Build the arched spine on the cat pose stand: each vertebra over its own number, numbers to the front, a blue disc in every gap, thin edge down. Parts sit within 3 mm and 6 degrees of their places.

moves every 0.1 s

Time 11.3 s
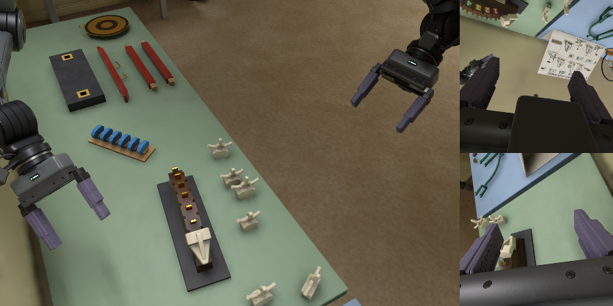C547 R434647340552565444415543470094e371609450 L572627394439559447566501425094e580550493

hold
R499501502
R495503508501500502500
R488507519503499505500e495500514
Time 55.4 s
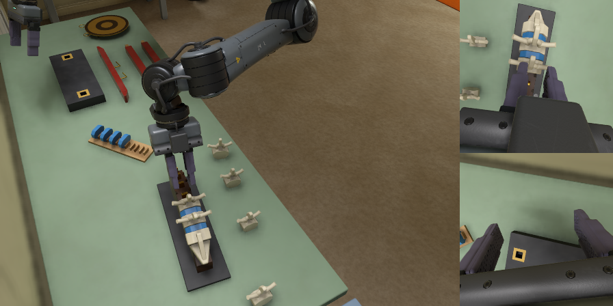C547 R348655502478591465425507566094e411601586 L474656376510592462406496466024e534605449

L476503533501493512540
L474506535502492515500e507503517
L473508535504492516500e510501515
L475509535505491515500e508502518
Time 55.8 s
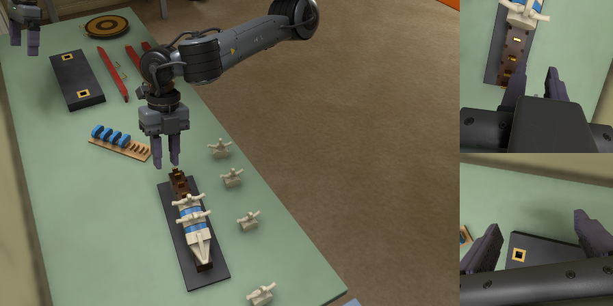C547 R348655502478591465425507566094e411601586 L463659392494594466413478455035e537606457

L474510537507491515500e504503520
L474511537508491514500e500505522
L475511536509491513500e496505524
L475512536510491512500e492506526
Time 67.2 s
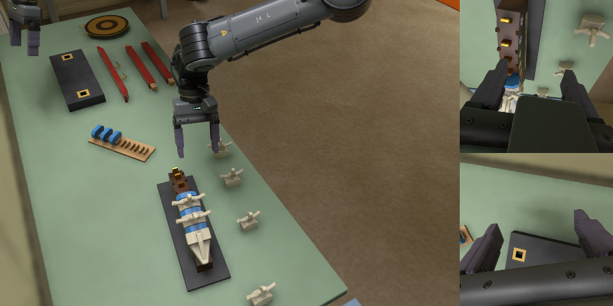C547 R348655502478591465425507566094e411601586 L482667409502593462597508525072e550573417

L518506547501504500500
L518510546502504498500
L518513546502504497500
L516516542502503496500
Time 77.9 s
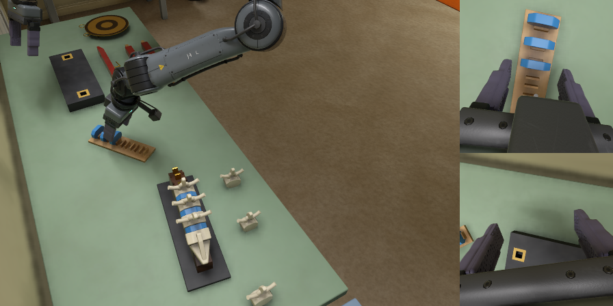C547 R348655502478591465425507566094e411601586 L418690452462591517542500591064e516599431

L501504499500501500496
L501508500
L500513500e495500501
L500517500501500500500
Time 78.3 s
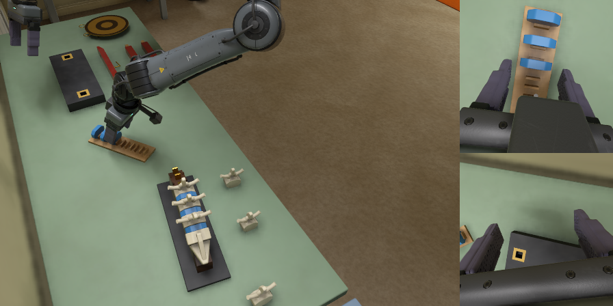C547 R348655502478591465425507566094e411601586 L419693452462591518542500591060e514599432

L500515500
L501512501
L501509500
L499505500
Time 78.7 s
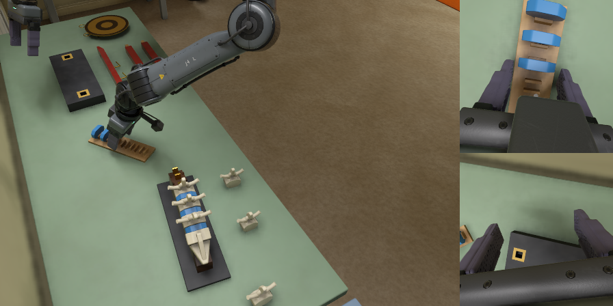C547 R348655502478591465425507566094e411601586 L419699452462591519543499591060e512600433

hold
hold
L501500499500500500472
hold
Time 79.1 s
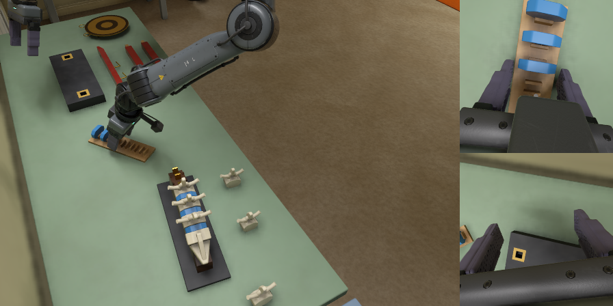C547 R348655502478591465425507566094e411601586 L418699452462591519543499591060e512600434

hold
hold
hold
hold
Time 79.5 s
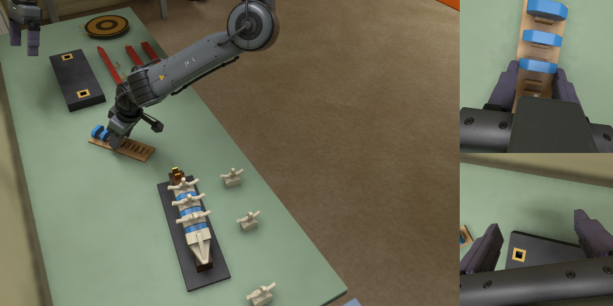C547 R348655502478591465425507566094e411601586 L419699452462591519543499590046e512600434

hold
hold
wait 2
L500496500
L500491500
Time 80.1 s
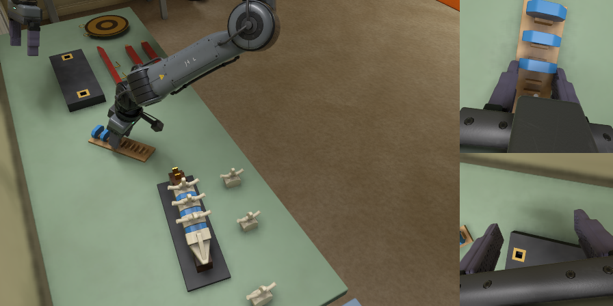C547 R348655502478591465425507566094e411601586 L419698452462591518542499591046e512600433

L501484499
L502478498500498500500
L506477492500493499500
L510478488500487497500
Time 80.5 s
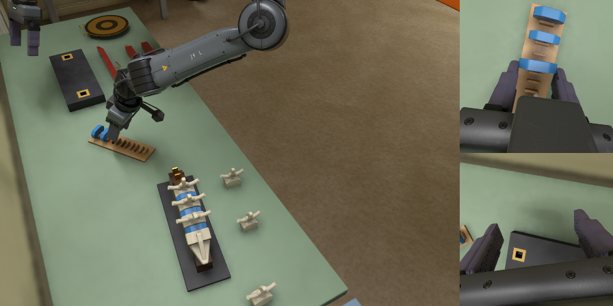C547 R348655502478591465425507566094e411601586 L421689449462591515535499594046e517598431

L513481485500481496500
L515483482499476496500
L518484479499471496500
L521484475500467497500e524498504
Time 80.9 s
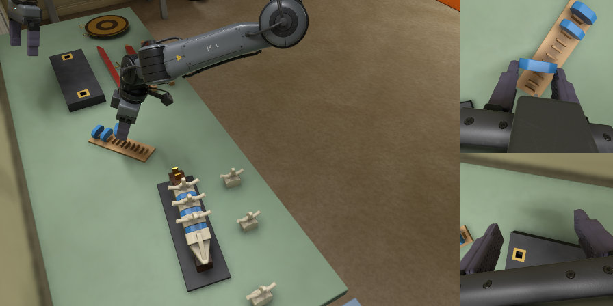C547 R348655502478591465425507566094e411601586 L427682442464593502502499600046e527598432

L523484472500464497500
L525484470500462497500
L526486471500462498500
L527487470499462499500
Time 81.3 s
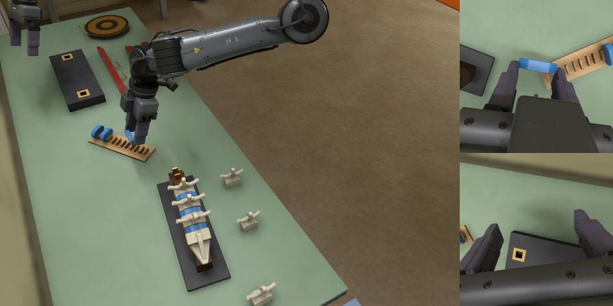C547 R348655502478591465425507566094e411601586 L439674428473595481441500581046e537598436

L528488469498461500500
L528489470498461500500
L528490470497461500500
L528491470496462500500
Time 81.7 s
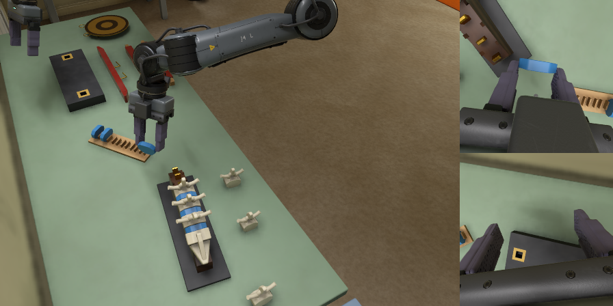C547 R348655502478591465425507566094e411601586 L452669414490594466406501533046e543600445

L527493471495465501500
L524494474494468501500
L522495476494471500500
L520497479495476500500
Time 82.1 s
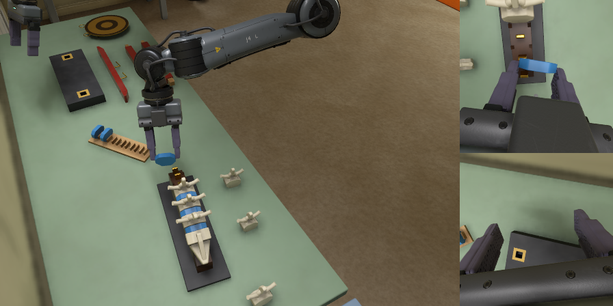C547 R348655502478591465425507566094e411601586 L463667403507590458401501486046e544600447

L518499480495482500500
L517501480496486500500
L513505483498492500500
L509509487499496500500
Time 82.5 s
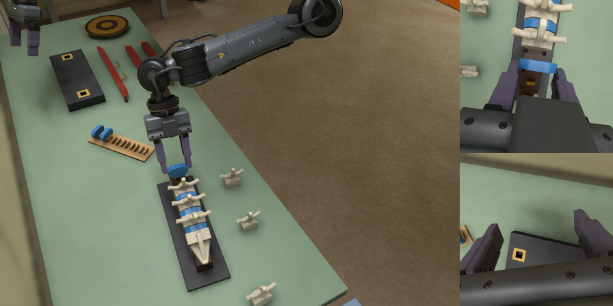C547 R348655502478591465425507566094e411601586 L469668395515588456405500468046e545599445

L505509492
L502507495
hold
L500501500
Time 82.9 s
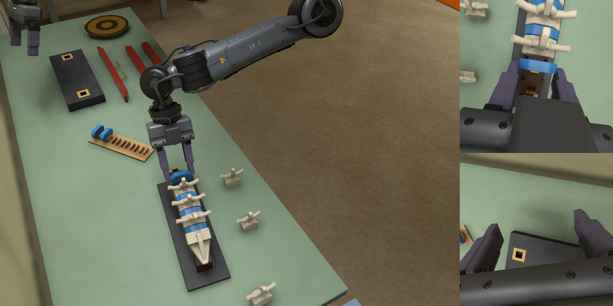C547 R348655502478591465425507566094e411601586 L471671393515588456406500467046e545598444

hold
hold
L500503499
L501506498
L501508497e499497493
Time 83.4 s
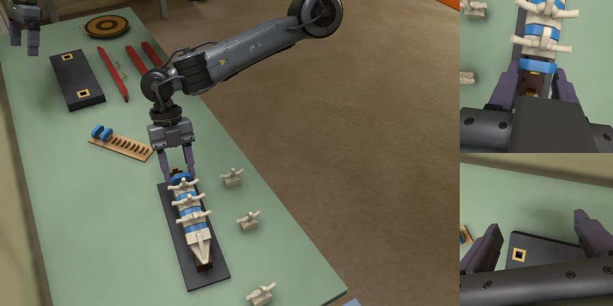C547 R348655502478591465425507566094e411601586 L471673392515588456406500467046e545598443

L501509497
L501508497
L501508499
L500505499
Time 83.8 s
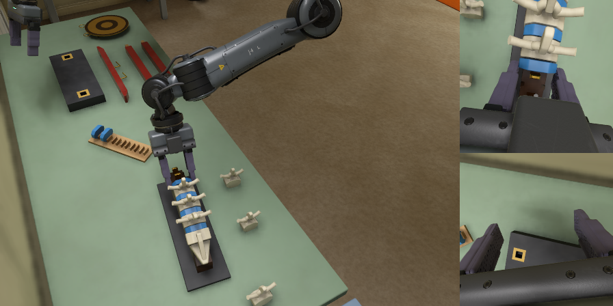C547 R348655502478591465425507566094e411601586 L471676391515588456405500467046e544597441

L500503499
hold
hold
L500501501500501501510
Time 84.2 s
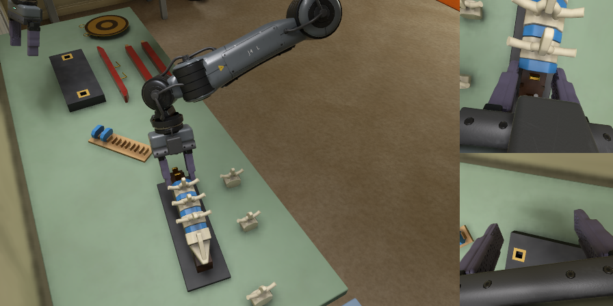C547 R348655502478591465425507566094e411601586 L471676391515588455405500467046e544597441

hold
hold
hold
hold
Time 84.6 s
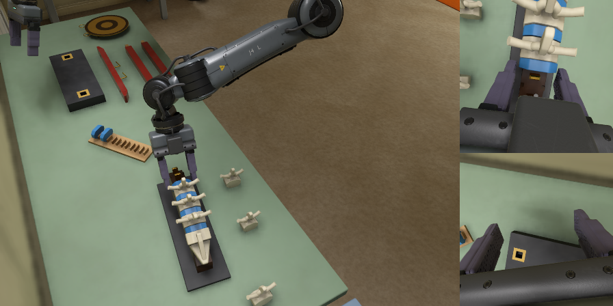C547 R348655502478591465425507566094e411601586 L471677391514588455405499468056e544597440

hold
hold
L500496501
L499492502
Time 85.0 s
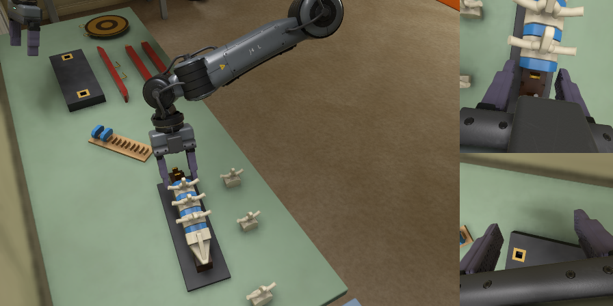C547 R348655502478591465425507566094e411601586 L471675391514588455405499468056e544597441

L498486504
L498480506
L501473504
L505468498500499501516
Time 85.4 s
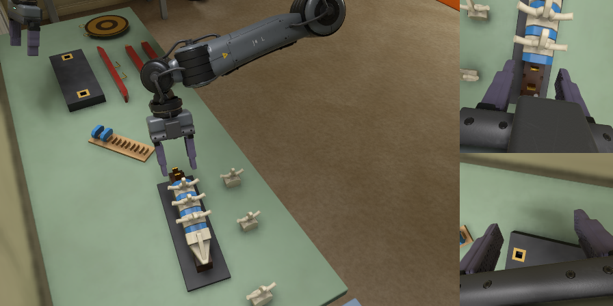C547 R348655502478591465425507566094e411601586 L471665393514588455405499468056e546598445

L514471485499499503500
L522477472499499504500
L527483464498499504500
L528490462498499504500
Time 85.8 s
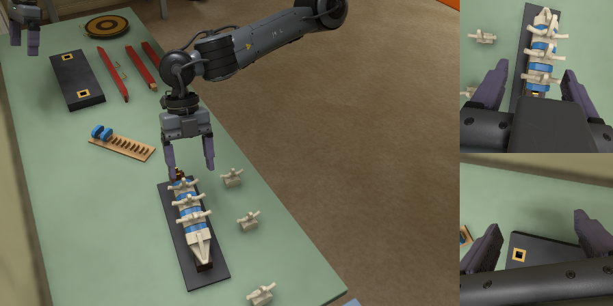C547 R348655502478591465425507566094e411601586 L481656381509588454406492467072e550600454

L529495459499499503500e500501503
L529499459499498502500e498500496
L529501459499498501500e498498490
L529505460499498500500
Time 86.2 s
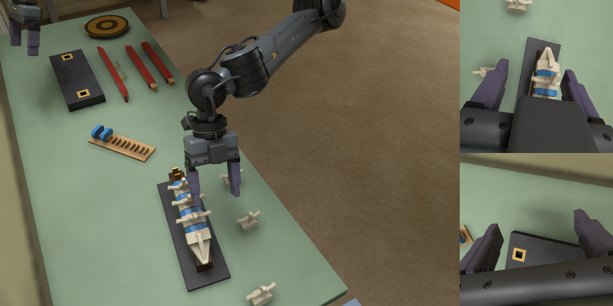C547 R348655502478591465425507566094e411601586 L494656362508588453407489464072e549600453

L528508460499497499500
L528511461500497498500
L528514462500497497500
L527518463500497496500
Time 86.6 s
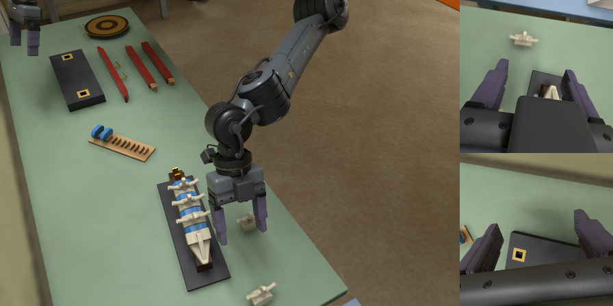C547 R348655502478591465425507566094e411601586 L506662345513588454409492460072e548597444

L525524466501496495500
L522528470501496495500
L516530478500498496500
L510529487500499497500
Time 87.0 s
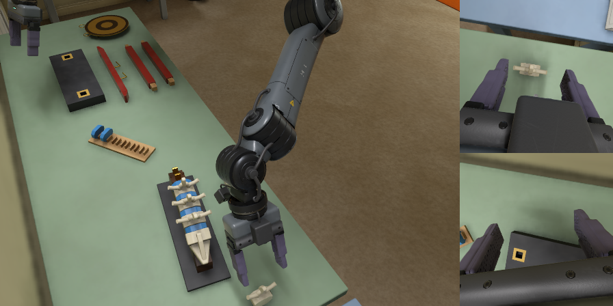C547 R348655502478591465425507566094e411601586 L515674333521587455410499456072e542593433

L504523495
L500515499
L500507500
hold
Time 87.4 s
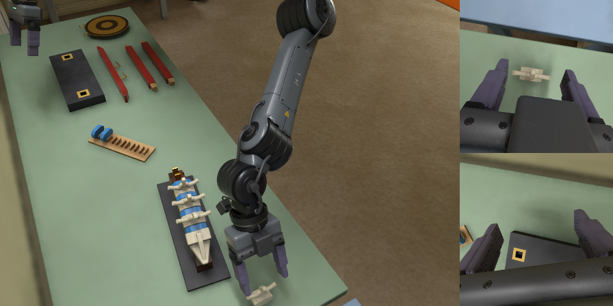C547 R348655502478591465425507566094e411601586 L516680332521587456410500456072e538593430

hold
L500500501
L500500501500500500460
L500500500500500500460
L500500500500500500460
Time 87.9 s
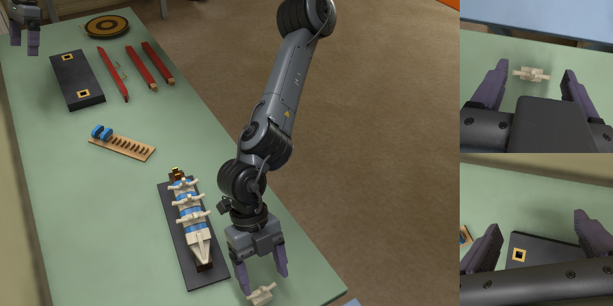C547 R348655502478591465425507566094e411601586 L516680332521587456410500456072e538593430

hold
L500500500
L500500500500500500468
hold
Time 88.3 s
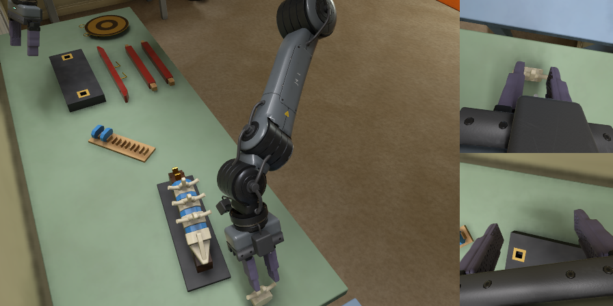C547 R348655502478591465425507566094e411601586 L516680332521587456410500456032e538593431

L500500500
hold
hold
hold
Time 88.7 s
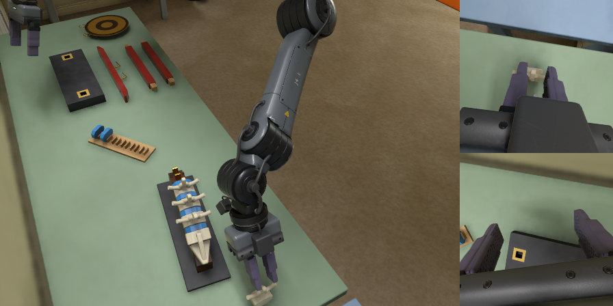C547 R348655502478591465425507566094e411601586 L516680332521587456410500456024e538593430

L500504501
L500508502
L500514502499499499500
L500517501
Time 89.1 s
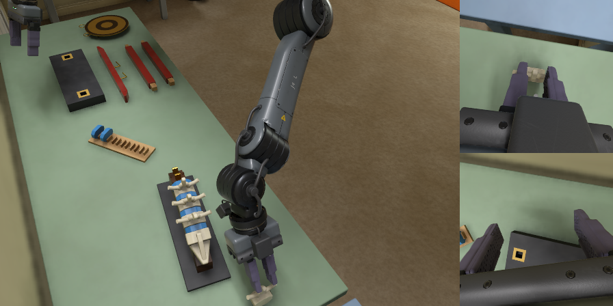C547 R348655502478591465425507566094e411601586 L516685333523586455411500455024e536594430

L500516501
L500511500
L500508500
L500505501
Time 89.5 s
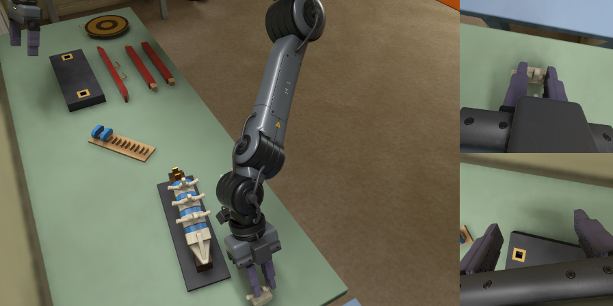C547 R348655502478591465425507566094e411601586 L516689333523586455411500455024e532594429

L500502500
hold
hold
L499500500500500500476
hold
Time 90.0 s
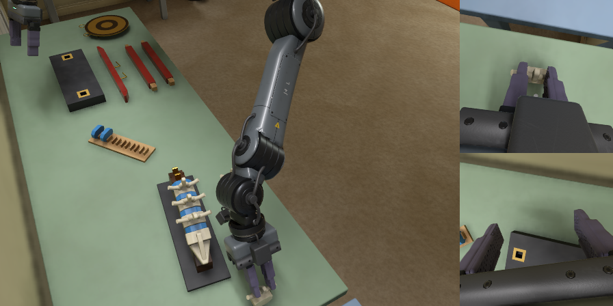C547 R348655502478591465425507566094e411601586 L516690333523586455411500455024e532594429

L500500500
hold
hold
hold
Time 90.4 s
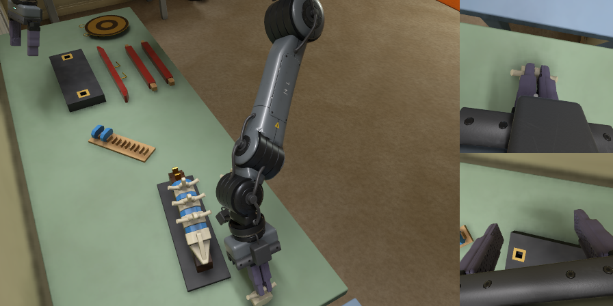C547 R348655502478591465425507566094e411601586 L516690333523586455411500455007e532594429

hold
hold
L501497500
L503492500e509497500
L505485499
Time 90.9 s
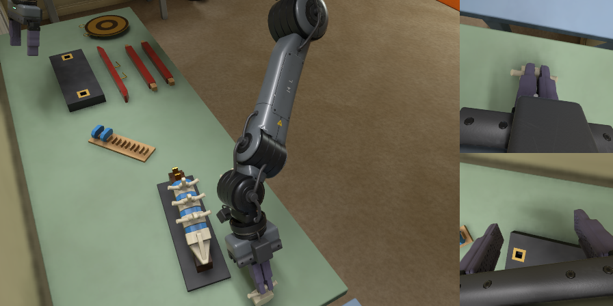C547 R348655502478591465425507566094e411601586 L517687333523586455411500455007e534594429

L507477499
L507467502500501501500
L505458505500501502500
L499455512500502503500
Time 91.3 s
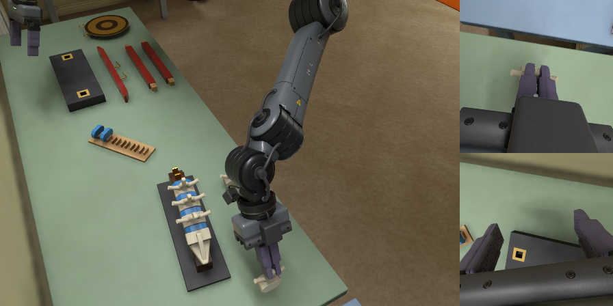C547 R348655502478591465425507566094e411601586 L519671334520587454410498456007e544593433

L493455518499503504500e525500521
L487458525498503504500e520503523
L482461529498503504500e511508525
L478467533499503503500e503511526
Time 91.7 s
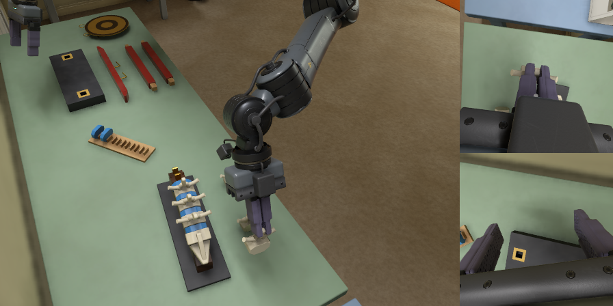C547 R348655502478591465425507566094e411601586 L512653346513586451408491461007e553594444

L476472534499502502500
L473476536498502501500
L470479538498502500500
L469483538498502500500
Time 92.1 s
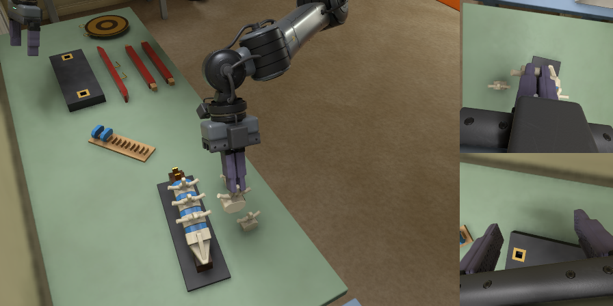C547 R348655502478591465425507566094e411601586 L500642362510585448407489465007e551600455

L468487538498501499500
L468491539499501498500
L467494539498502497500
L466499538498501497500e505492482
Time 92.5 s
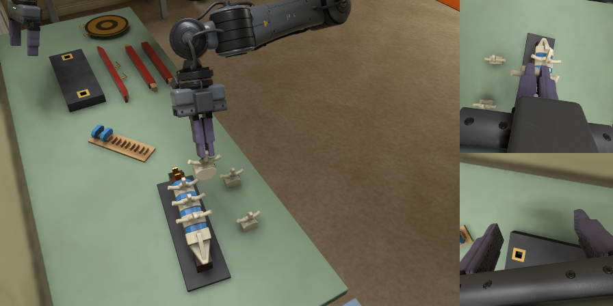C547 R348655502478591465425507566094e411601586 L486638380512583445406492467007e553599457

L467504536498501496500e496495477
L466514535499501495500
L470522531499500495500
L478530520499500496500
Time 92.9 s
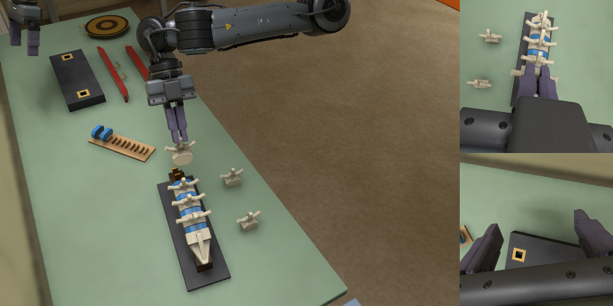C547 R348655502478591465425507566094e411601586 L472645394518580443406498467007e549597445

L487535510499500497500
L495531502
L499524498
L501516497
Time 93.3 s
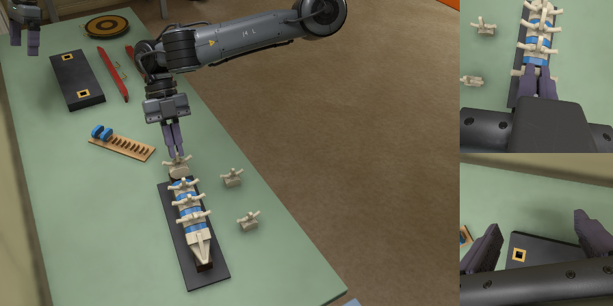C547 R348655502478591465425507566094e411601586 L470658395520579442406499467007e544593435

L501509498
L501504499
L500501499500500499500
hold
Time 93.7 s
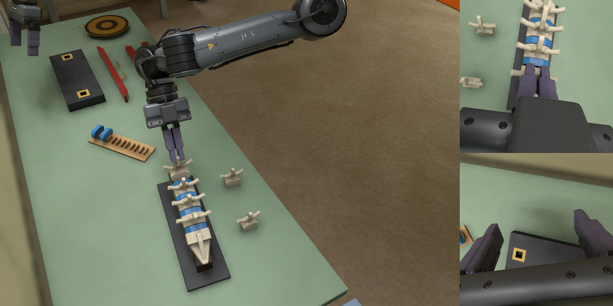C547 R348655502478591465425507566094e411601586 L470659394520579442406500467007e544593433

hold
hold
L500501499
L500503498
L500505498499500500500
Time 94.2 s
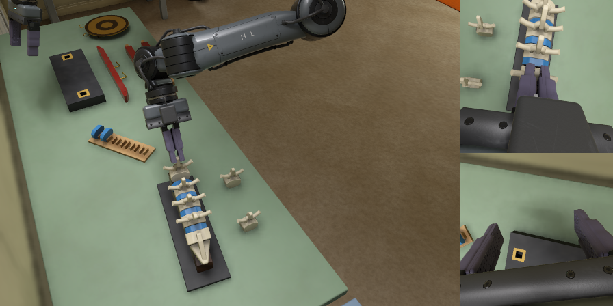C547 R348655502478591465425507566094e411601586 L470660394520579442405500467007e543593433

L500506499
L500505499
L500505499
L500506499
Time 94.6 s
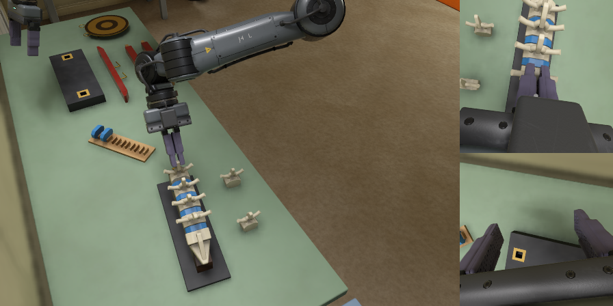C547 R348655502478591465425507566094e411601586 L470663393520579441405500467007e542591430

L500505499
L500505500
L500505500
hold
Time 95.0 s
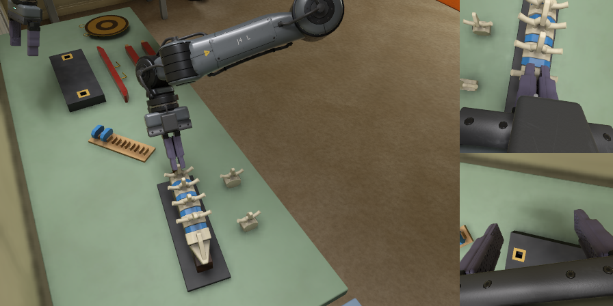C547 R348655502478591465425507566094e411601586 L470665393520578441406500467007e541590429

L500501500
hold
hold
L500501500500500500517
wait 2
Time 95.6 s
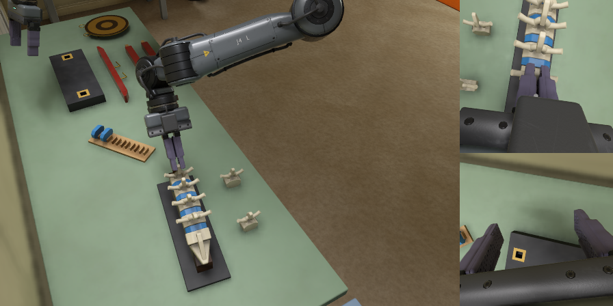C547 R348655502478591465425507566094e411601586 L470665393520578441406500467010e541590429

hold
hold
hold
L500498501
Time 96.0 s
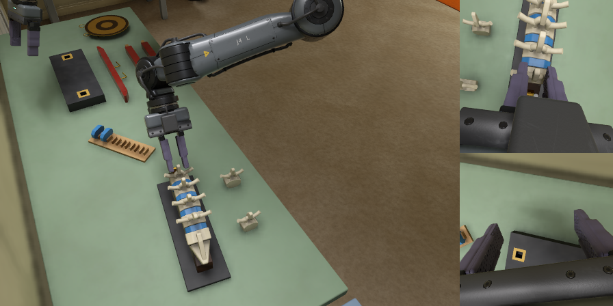C547 R348655502478591465425507566094e411601586 L470665393520578441406500467024e541590429

L500494501
L499488502
L499482503
L504482505501500501500
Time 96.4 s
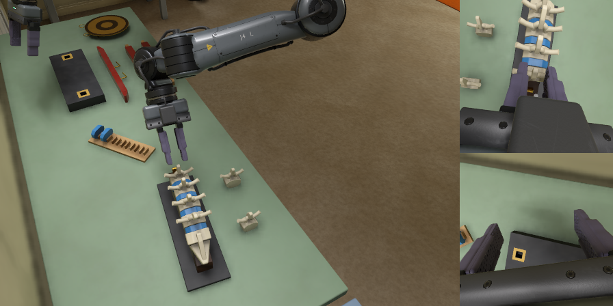C547 R348655502478591465425507566094e411601586 L470660394520579442405500467024e543592432

L513487509502500501500
L523495514503500502500
L531505519505500503500
L536513521507500503540
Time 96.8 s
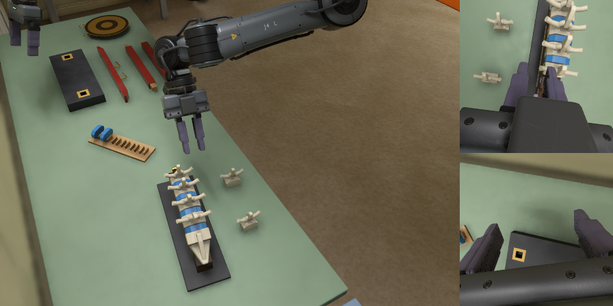C547 R348655502478591465425507566094e411601586 L482659401517583447406498467024e555590439

L538519522507500503540
L537525521507499503540e526473493
L535529519508499502540e518474488
L528531516507499501531e511481489
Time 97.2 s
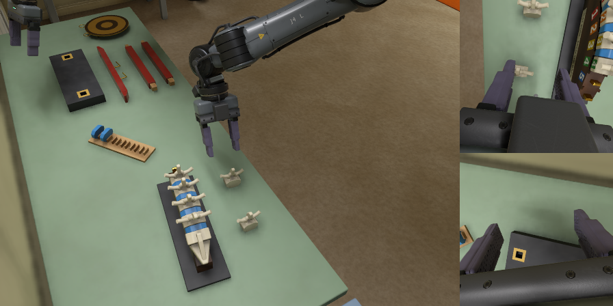C547 R348655502478591465425507566094e411601586 L497670410514589457406499466062e566579438

L520531513505500500500
L511525507503500500500
L505517503
L501510501
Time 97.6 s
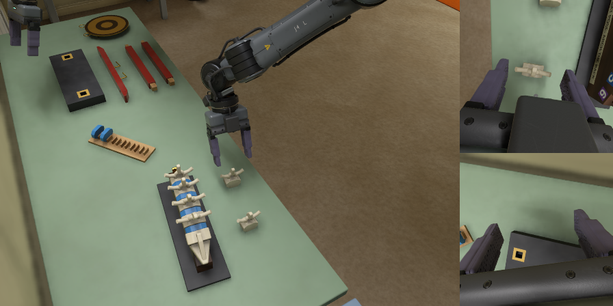C547 R348655502478591465425507566094e411601586 L502680413514591460406500466071e567577435

hold
hold
hold
L499504500500500500460
L499509500500500500460
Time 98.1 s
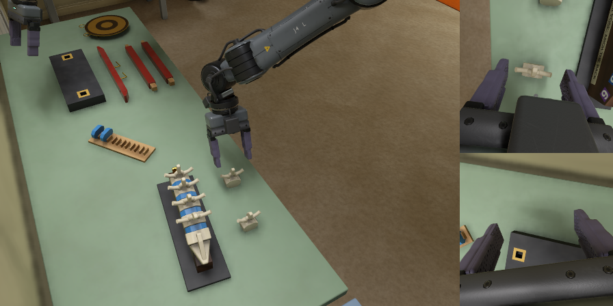C547 R348655502478591465425507566094e411601586 L502681413514591460406500466071e566578435

L499514500500500500460
L499517501501500500460
L500516501501499500471
L500512500
